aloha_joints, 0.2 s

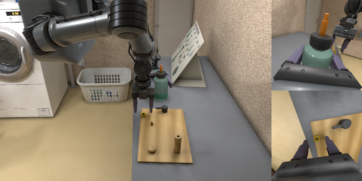R joints 109 20 -127 123 -55 0 -90, 355 -106 849, 0 0 -100, 99 13 0, 57. L joints 64 56 -121 113 32 14 -124, 423 58 881, 39 -92 -7, -92 -39 0, 79. Torso joints 605. Base. Camera 486 -965 1454, -16 85 -51, 98 17 -2
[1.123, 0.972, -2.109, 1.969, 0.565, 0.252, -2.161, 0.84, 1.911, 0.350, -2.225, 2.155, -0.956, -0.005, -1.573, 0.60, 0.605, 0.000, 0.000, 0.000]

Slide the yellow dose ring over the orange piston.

[1.125, 0.973, -2.109, 1.971, 0.564, 0.252, -2.159, 0.74, 1.860, 0.350, -2.223, 2.131, -0.964, -0.040, -1.583, 0.38, 0.604, 0.000, 0.000, 0.000]
